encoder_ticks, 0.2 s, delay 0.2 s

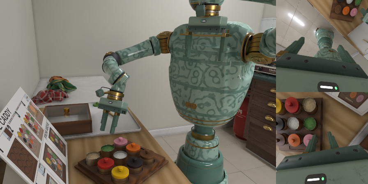R joints 74 36 -86 99 -151 82 27, 543 -134 913, 39 11 -91, 30 -95 1, 36. L joints 127 41 -88 116 -100 122 -144, 357 152 1222, -1 -1 -100, 0 -100 1, 110. Torso joints 357. Base. Camera 1019 510 1296, -68 -68 -27, -71 70 2
2895,2456,1075,3176,334,2977,2355,36,3498,2515,1041,3368,908,3435,410,110,357,0,0,2048

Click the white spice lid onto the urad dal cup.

2857,2659,1078,3373,322,2991,2400,36,3499,2515,1041,3368,908,3435,411,110,357,0,0,2048
